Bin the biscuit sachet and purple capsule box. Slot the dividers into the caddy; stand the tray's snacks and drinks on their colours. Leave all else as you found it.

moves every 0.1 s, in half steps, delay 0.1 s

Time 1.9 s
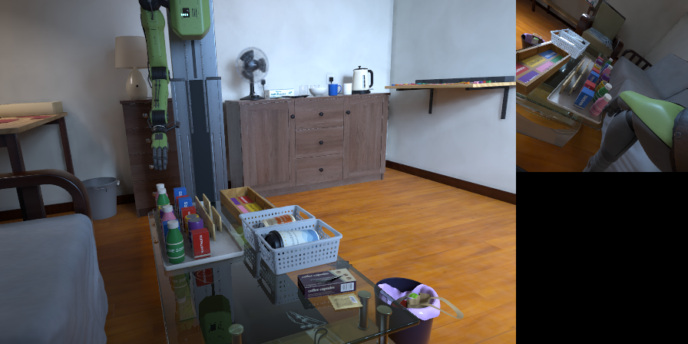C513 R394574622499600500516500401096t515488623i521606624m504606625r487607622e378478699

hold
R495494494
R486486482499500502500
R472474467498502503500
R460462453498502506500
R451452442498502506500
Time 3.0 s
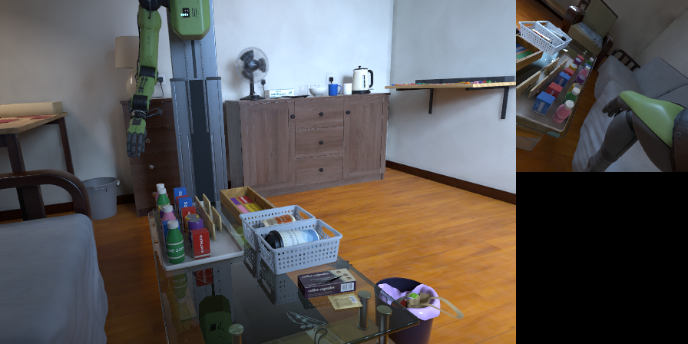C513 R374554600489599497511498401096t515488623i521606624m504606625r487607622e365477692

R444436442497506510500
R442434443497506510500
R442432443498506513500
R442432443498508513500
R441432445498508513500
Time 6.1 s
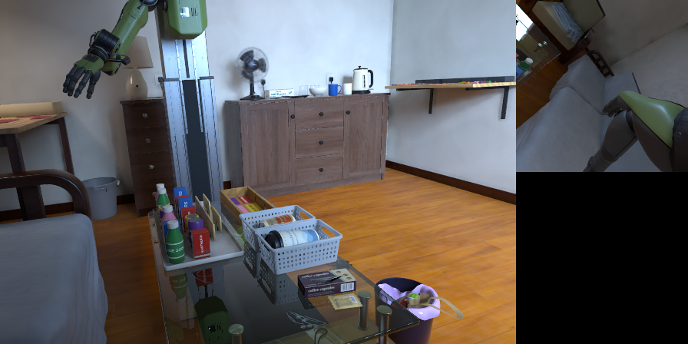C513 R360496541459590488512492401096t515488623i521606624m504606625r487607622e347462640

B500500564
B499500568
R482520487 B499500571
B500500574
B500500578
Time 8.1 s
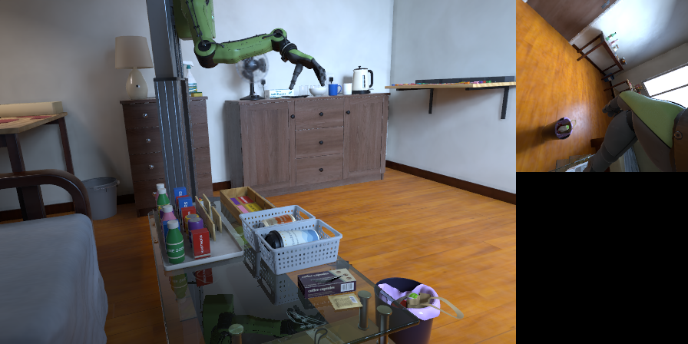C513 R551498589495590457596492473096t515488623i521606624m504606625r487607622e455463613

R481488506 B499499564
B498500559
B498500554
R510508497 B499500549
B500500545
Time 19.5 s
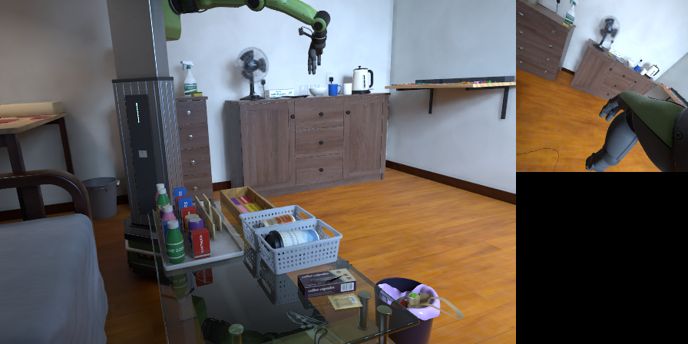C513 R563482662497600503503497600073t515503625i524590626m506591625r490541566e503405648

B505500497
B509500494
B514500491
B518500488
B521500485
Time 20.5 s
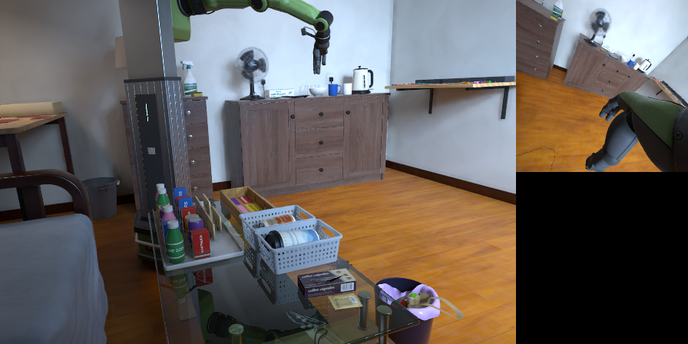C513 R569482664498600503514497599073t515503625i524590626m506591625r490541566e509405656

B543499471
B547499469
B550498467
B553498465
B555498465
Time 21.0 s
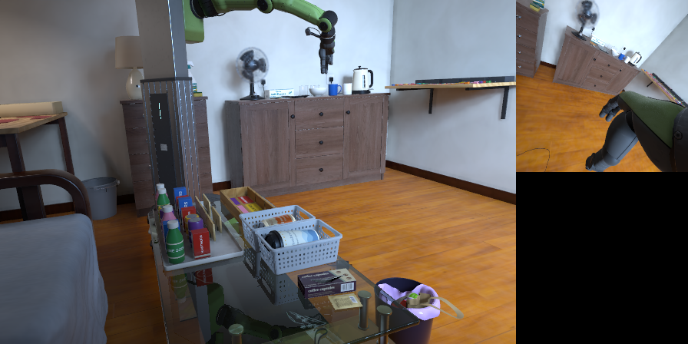C513 R577482664498600503526497597073t515503625i524590626m506591625r490541566e516405663

B558498464
R500500500 B561498460
B563497459
B564497457
B566497457
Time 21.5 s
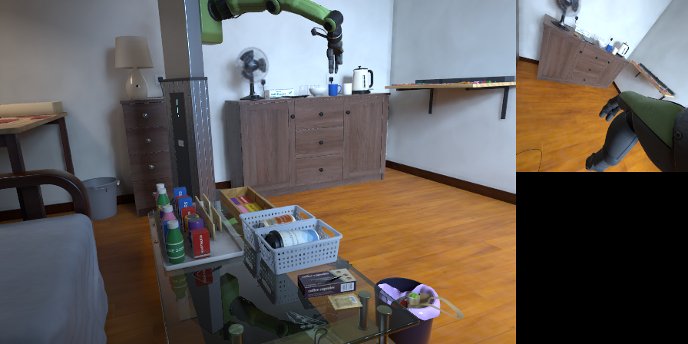C513 R587482663499600503540497591073t515503625i524590626m506591625r490541566e527405672

B569497456
B571497455
B572497454
B572497453
B573496451
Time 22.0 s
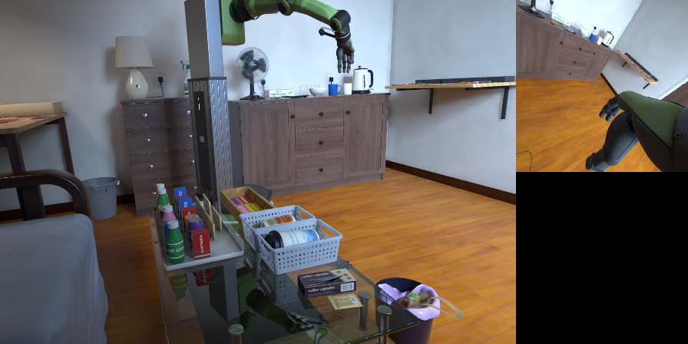C513 R598482662499600504554498584073t515503625i524590626m506591625r490541566e538405679

B574496451
B575496452
B575496453
B575496452
B575496452
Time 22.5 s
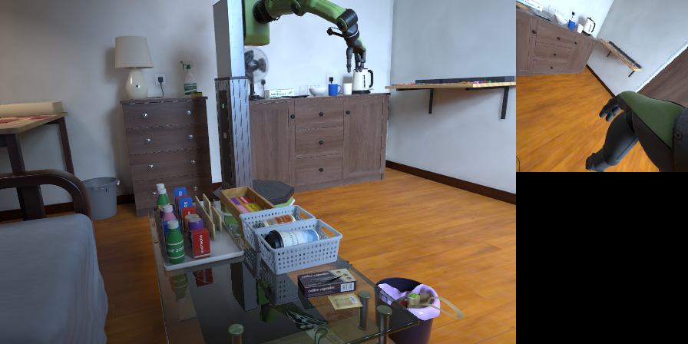C513 R611482656500600504571498571073t515503625i524590626m506591625r490541566e557405686

B575496452
B574496453
B573496454
B572497454
R498500499 B571497455
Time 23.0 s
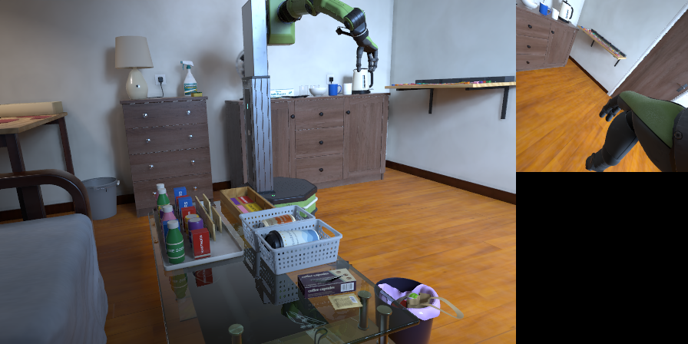C513 R621482649501600504583497556073t515503625i524590626m506591625r490541566e574405689

B569497455
B568497456
B566497458
B564497460
B561497461
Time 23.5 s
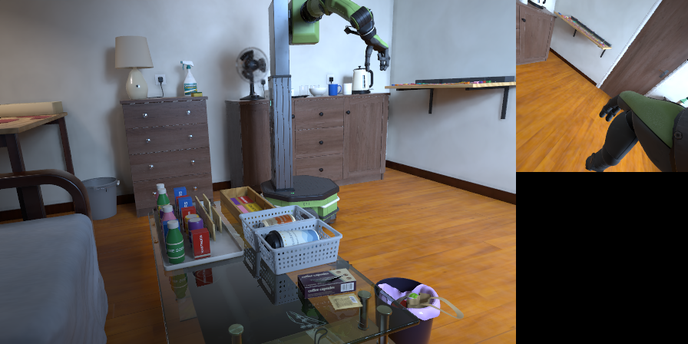C513 R629482641501600503591498541073t515503625i524590626m506591625r490541566e590405688

B559498463
B557498466
B554498467
B551498468
R500500500 B548498471
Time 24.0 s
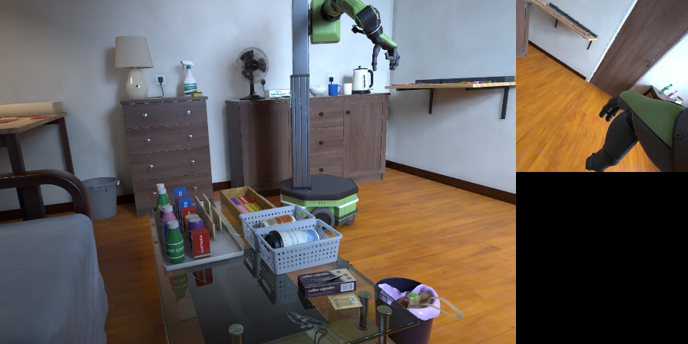C513 R634482634502600503596498529073t515503625i524590626m506591625r490541566e600405686

B545499473
B541499476
B538499478
B535499479
B531499482
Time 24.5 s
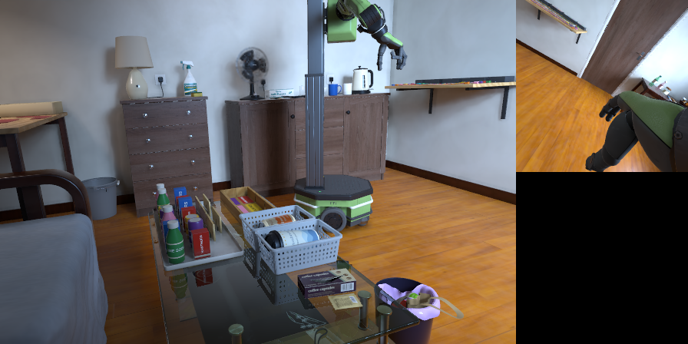C513 R638482628502600503598498518073t515503625i524590626m506591625r490541566e611405683

R502498501 B527500485
B523500488
B519500489
B515500490
R497500500 B512500493
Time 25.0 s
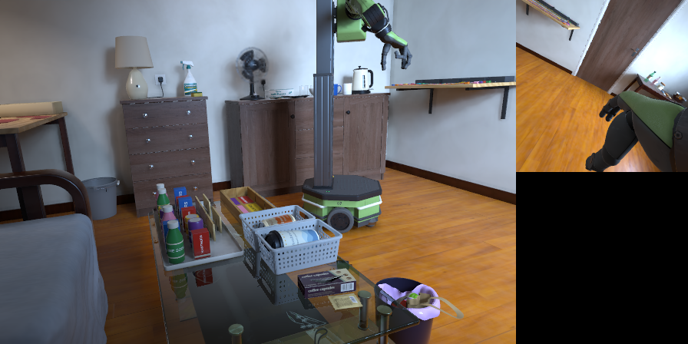C513 R641482624502600503599498513073t515503625i524590626m506591625r490541566e617405681

B508500494
hold
B502500496
B505500494
B509500490
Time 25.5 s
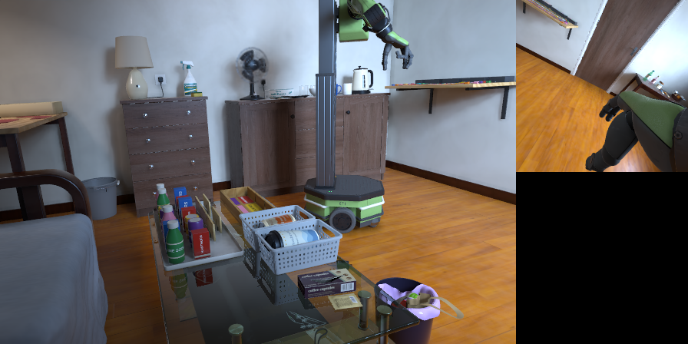C513 R641482624502600503599497511073t515503625i524590626m506591625r490541566e618405680

B514500487
B519500485
B523500482
B527500479
R500500500 B531499475
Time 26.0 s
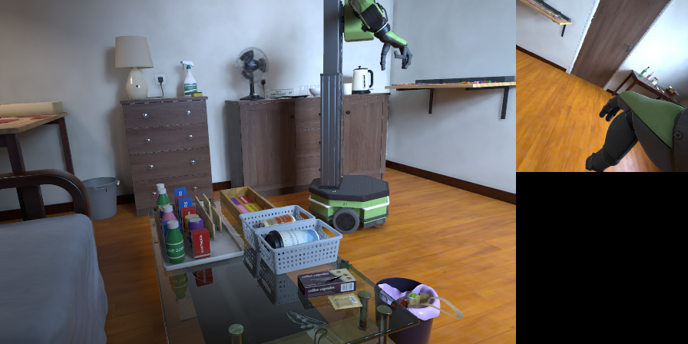C513 R639482620502600503600497505073t515503625i524590626m506591625r490541566e620405679

R500500500 B535499471
B539499469
B543499466
B546498461
R500500500 B550498457
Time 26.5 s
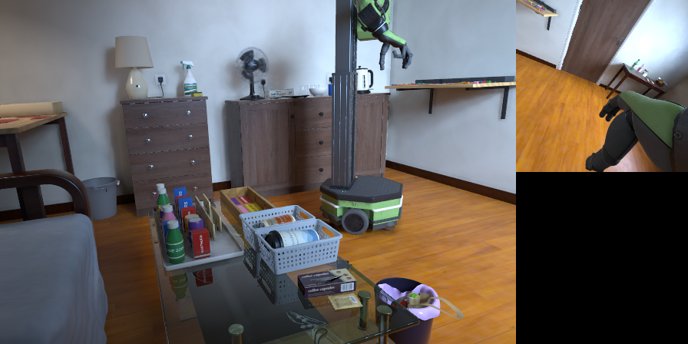C513 R636482615503600502600497492073t515503625i524590626m506591625r490541566e624405675

B553498456
B556498453
B559497449
B562497447
B564497446
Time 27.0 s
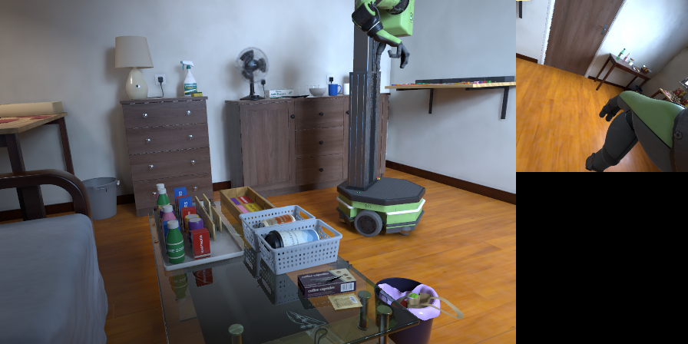C513 R629482607503600502596497473073t515503625i524590626m506591625r490541566e629405668

B566496445
B568496442
B570496442
B571496441
B572496439
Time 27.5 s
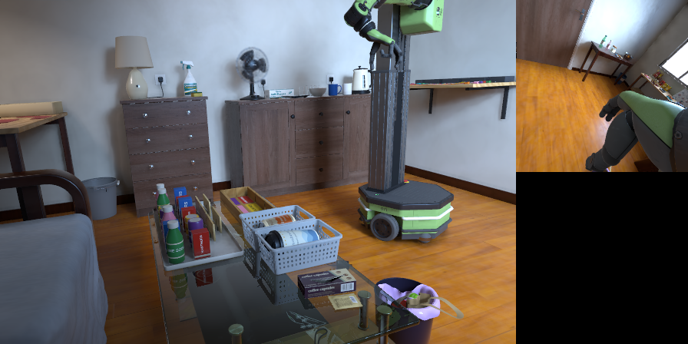C513 R621482600503600501589497455073t515503625i524590626m506591625r490541566e633405661

B573495439
R497500500 B574495438
B575495439
B575495439
B574495438
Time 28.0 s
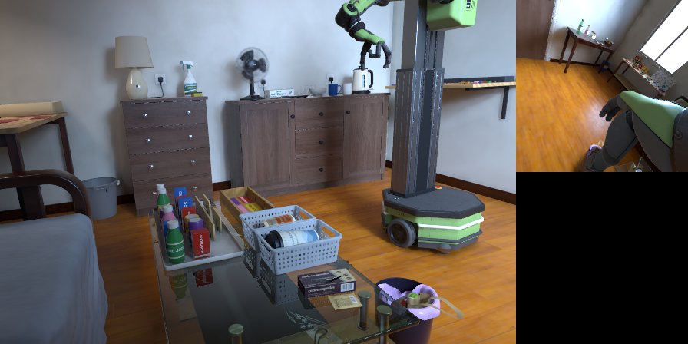C513 R610482595504600500576497435073t515503625i524590626m506591625r490541566e636405651

B574495439
B573495441
B572496442
B571496443
B570496443
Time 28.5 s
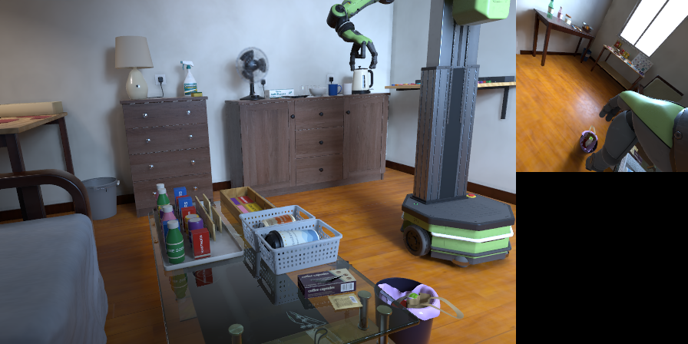C513 R596482592504600499556497417073t515503625i524590626m506591625r490541566e636405638

B568496444
B565496447
B563497450
R500500500 B561497452
B559497453
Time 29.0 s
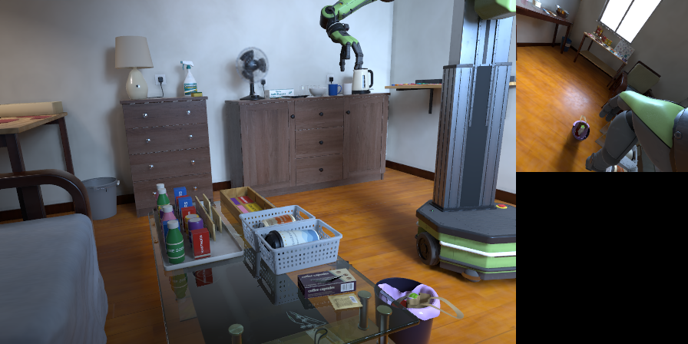C513 R585482592503600499537497407073t515503625i524590626m506591625r490541566e634405629

B556497455
B553498459
B549498462
R500500500 B545498465
B542499468
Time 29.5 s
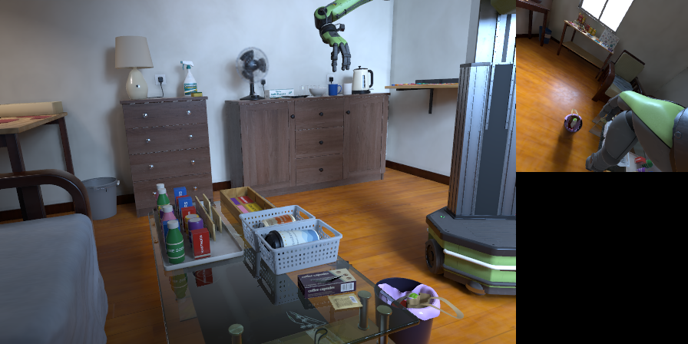C513 R577482594503600498522498402073t515503625i524590626m506591625r490541566e631405624

B539499471
B535499473
B531499476
R502500501 B526500481
B522500485
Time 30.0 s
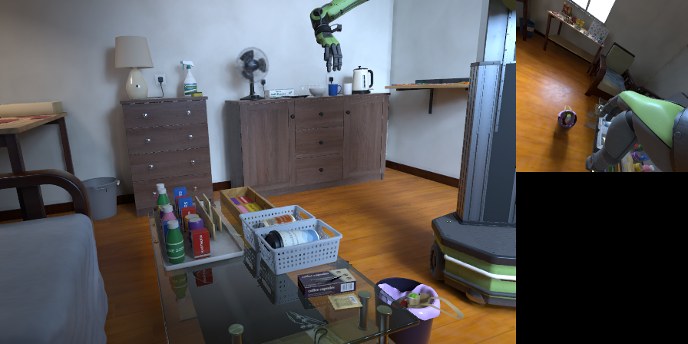C513 R571482596503600498510498401073t515503625i524590626m506591625r490541566e628405618

R501498498 B518500487
B514500489
B509500492
B504500495
hold
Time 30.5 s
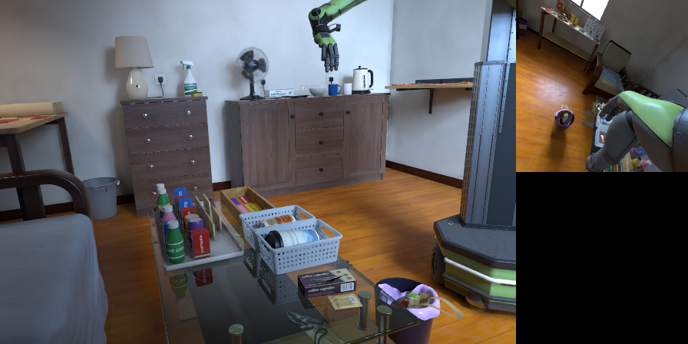C513 R569482595503600498507498400073t515503625i524590626m506591625r490541566e627405616

hold
B502500500
B508500501
B516500502
B524500504
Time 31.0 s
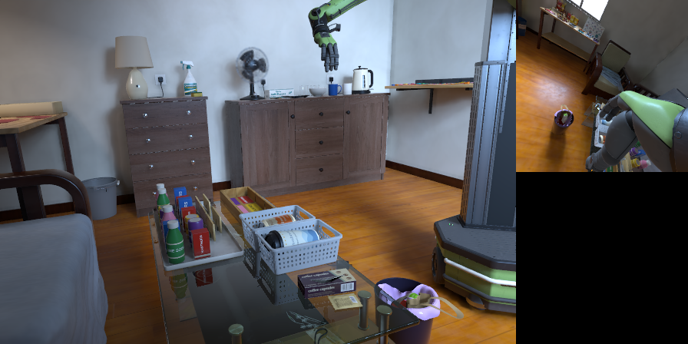C513 R568482594503600497507497400073t515503625i524590626m506591625r490541566e626405614

B531500507
B538501508
B545501508
B552501507
B557501507
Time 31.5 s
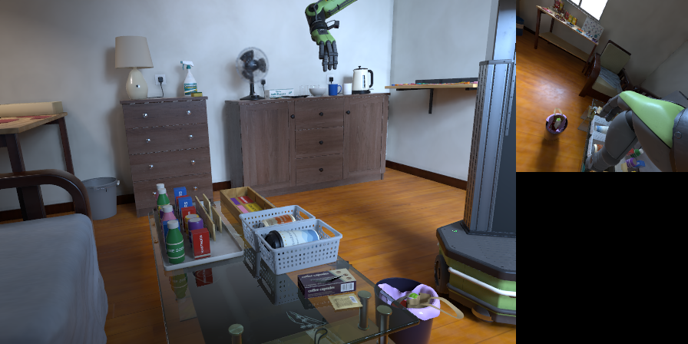C513 R561482568503600497509497400073t515503625i524590626m506591625r490541566e619405589

B561501507
B565501506
B568501506
B570501507
B570501507
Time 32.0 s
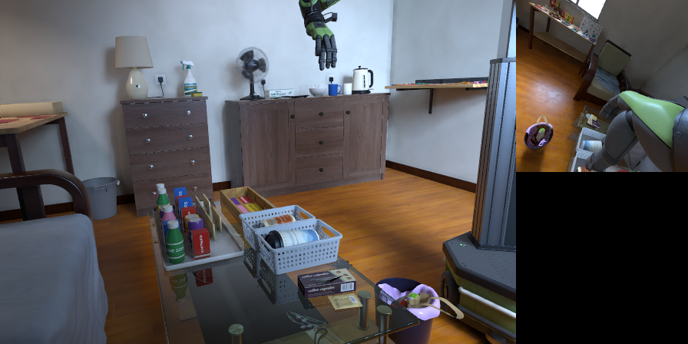C513 R552482527503600498512497401073t515503625i524590626m506591625r490541566e608405551

B570501507
B569501506
B568500506
B565500505
B561500507
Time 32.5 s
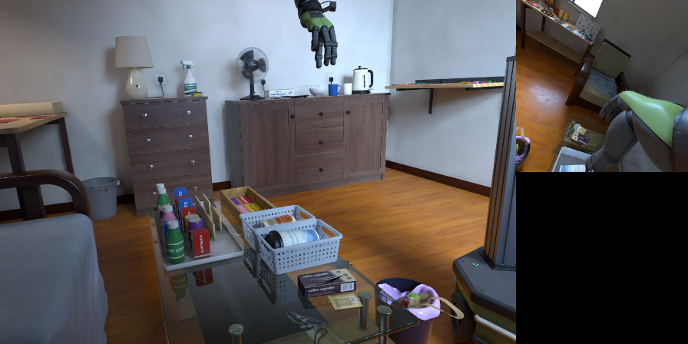C513 R543482486503600498514498401073t515503625i524590626m506591625r490541566e599405511

B556501507
B551501506
B545500503
B538500502
B531500503
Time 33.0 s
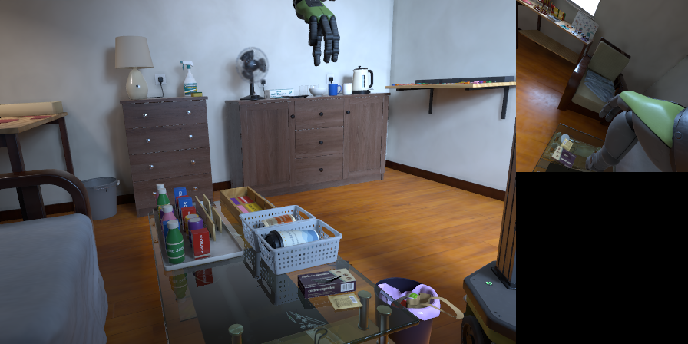C513 R537482458503600498516498401073t515503625i524590626m506591625r490541566e593405487

B523500503
B515500502
B507500501
hold
hold
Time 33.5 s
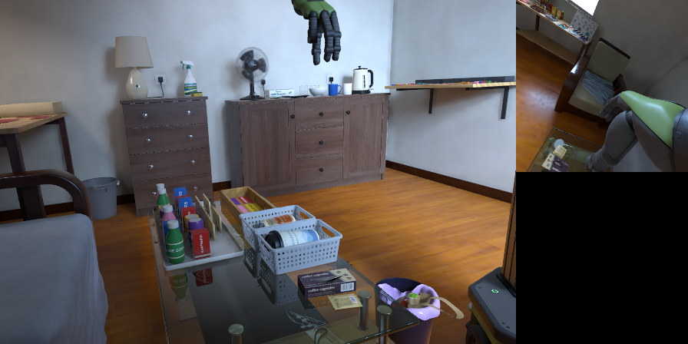C513 R535482448503600498517498401073t515503625i524590626m506591625r490541566e591405474

hold
R501504498
R500510497e500510500
R500518500e500520500
R500522500e500526500
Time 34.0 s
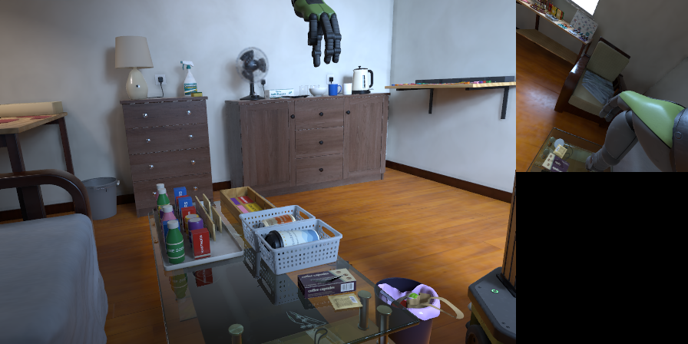C513 R536483448503600498517498401073t515503625i524590626m506591625r490541566e591406475

R500528500e500530500
R500536500e500536500
R500542500e500542500
R500546500e500544500
R500550500e502544501
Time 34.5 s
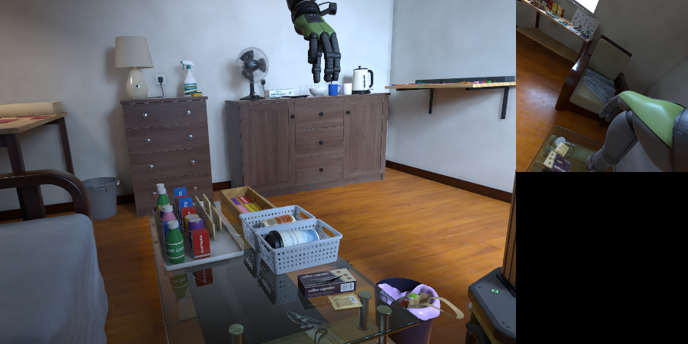C513 R536493449503600498517498401073t515503625i524590626m506591625r490541566e591415475

R500554500e500546503
R500550500e500544503
R497546500e500544500
R497546500e500544500
R498544499e500544500
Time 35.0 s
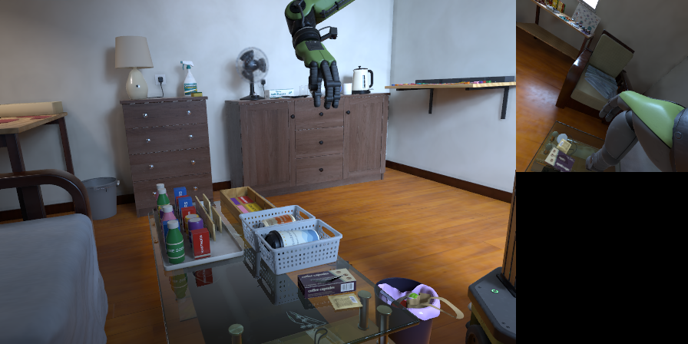C513 R536508449502600498516498401073t515503625i524590626m506591625r490541566e591430475

R500544500e500544500
R498542499e500544500
R497544500e500544500
R497544500e500544500
R500546500e500544500
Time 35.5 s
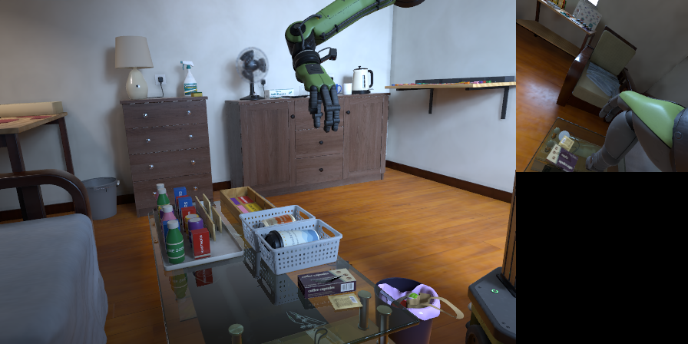C513 R535520449502600498516498401073t515503625i524590626m506591625r490541566e591442475

R500546500e500544500
R500546500e500544500
R497548500e500544500
R498544499e500544500
R500544500e500544500
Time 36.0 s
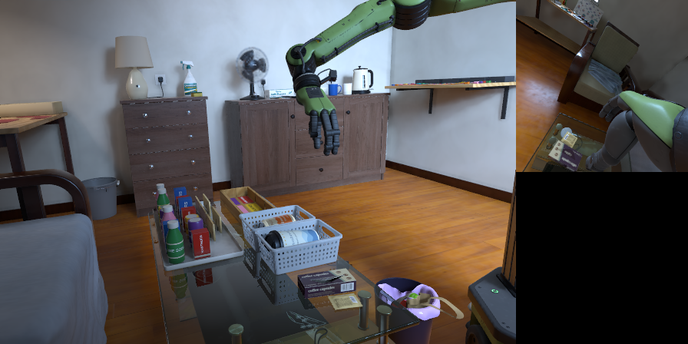C513 R536533448502600498516498401073t515503625i524590626m506591625r490541566e591455475

R498544499e500544500
R499546502e500544500
R499546502e500544500
R500546500e500544500
R498546499e500544500
